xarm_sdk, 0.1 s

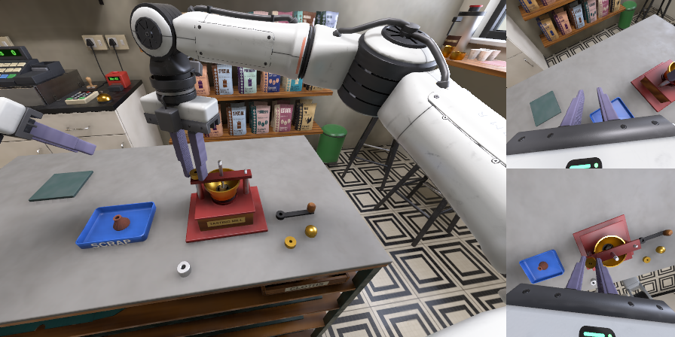R 511 -26 154, 0 0 -100, -64 -77 0, 25. L 630 202 199, 51 -35 -79, -58 -82 0, 32. Base. Camera 150 -30 434, 73 -27 -63, -35 -94 0
right.set_servo_cartesian([511.3, -26.3, 154.0, -179.9, 0.0, -39.7])
right.set_gripper_position(164)
left.set_servo_cartesian([630.2, 201.8, 199.5, -179.7, -38.2, -35.3])
left.set_gripper_position(212)
base.move(0.0, 0.0, 0.0)

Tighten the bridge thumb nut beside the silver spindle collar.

right.set_servo_cartesian([511.3, -26.3, 153.2, -179.9, 0.0, -68.7])
right.set_gripper_position(0)
left.set_servo_cartesian([630.2, 202.2, 199.3, -179.7, -38.2, -35.3])
base.move(-0.1, 0.0, 0.0)
